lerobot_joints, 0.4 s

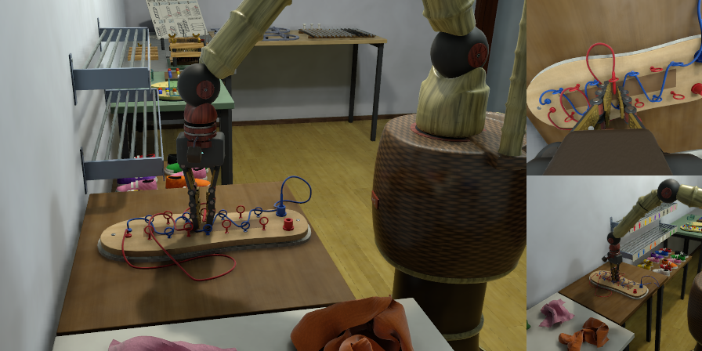R joints -20 26 42 70 0 43 114, 629 220 46, 0 0 -100, -100 7 0, 13. Torso joints 202. Camera 576 1277 556, -6 -93 -37, -100 7 1
{"j1.pos": -20.2, "j2.pos": 25.9, "j3.pos": 41.6, "j4.pos": 69.5, "j5.pos": 0.0, "j6.pos": 42.6, "j7.pos": 113.9, "grip.pos": 10, "t1.pos": 202.0}

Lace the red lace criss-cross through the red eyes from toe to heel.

{"j1.pos": -20.1, "j2.pos": 26.3, "j3.pos": 41.5, "j4.pos": 69.3, "j5.pos": 0.3, "j6.pos": 43.0, "j7.pos": 113.7, "grip.pos": 0, "t1.pos": 201.9}
